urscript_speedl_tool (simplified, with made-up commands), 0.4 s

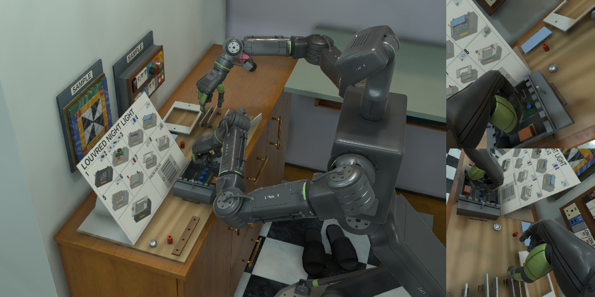R -25 1038 1600, 0 100 -1, -77 0 -64, 36, tips 15 11 124, 15 82 126, 6 43 74, -10 40 66, -22 39 59. L -38 1116 1385, 0 100 0, 94 0 -34, 0, tips 21 -44 80, 18 -46 124, 6 -44 74, -10 -40 66, -23 -39 60. Base. Camera 1181, 1 61 80, 100 -2 0

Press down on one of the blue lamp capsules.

right: speedl(in_tool([0.000, 0.000, 0.000, 0.00, 0.00, 0.00]), a=5)
right: rq_move(158)
right: set_thumb([0.000, 0.000, 0.000])
right: set_index([0.000, 0.000, 0.000])
right: set_middle([0.000, 0.000, 0.000])
right: set_ring([0.000, 0.000, 0.000])
right: set_little([0.000, 0.000, 0.000])
left: speedl(in_tool([0.000, 0.000, 0.029, 0.00, 0.00, 0.00]), a=5)
left: rq_move(255)
left: set_thumb([0.000, 0.000, 0.000])
left: set_index([0.000, 0.000, 0.000])
left: set_middle([0.000, 0.000, 0.000])
left: set_ring([0.000, 0.000, 0.000])
left: set_little([0.000, 0.000, 0.000])
set_base([0.000, 0.000, 0.000])
